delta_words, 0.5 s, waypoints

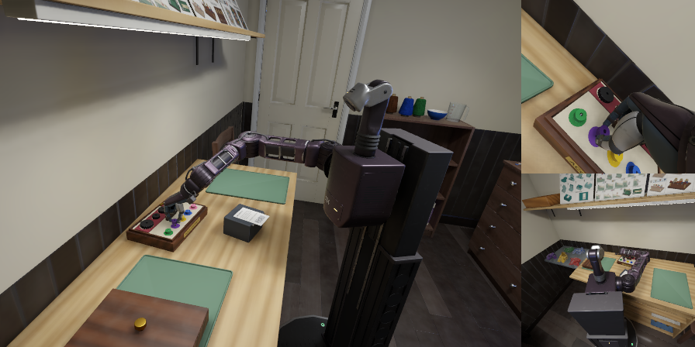R -256 599 890, 0 100 0, -99 0 16, 7, tips 13 25 105, 13 53 106, 6 37 56, -8 34 50, -18 34 45. Base. Camera 669, 3 41 91, 100 -8 0

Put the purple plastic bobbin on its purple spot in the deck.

R right 2 down 2 close 7t501508498i501492498m500500501r500499501l500499500 B500500500
